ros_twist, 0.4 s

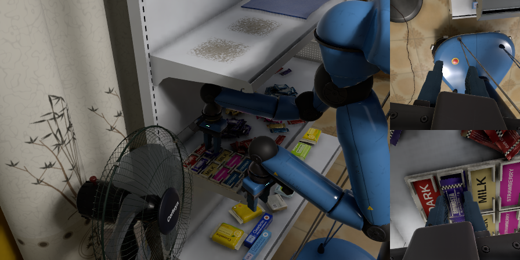R 551 5 750, 0 0 -100, -100 -1 0, 27. L 268 195 784, 10 -14 -99, -26 -96 11, 36. Base. Camera -126 999 1669, 49 -65 -57, -82 -57 -5

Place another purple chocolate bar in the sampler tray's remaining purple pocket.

right_twist: {linear: {x: 0.000, y: 0.000, z: -0.029}, angular: {x: -0.01, y: 0.00, z: 0.00}}
right_gripper: {position: 0.017}
left_twist: {linear: {x: 0.000, y: 0.000, z: 0.000}, angular: {x: 0.00, y: 0.00, z: 0.00}}
left_gripper: {position: 0.036}
cmd_vel: {linear: {x: 0.000, y: 0.000}, angular: {z: 0.000}}
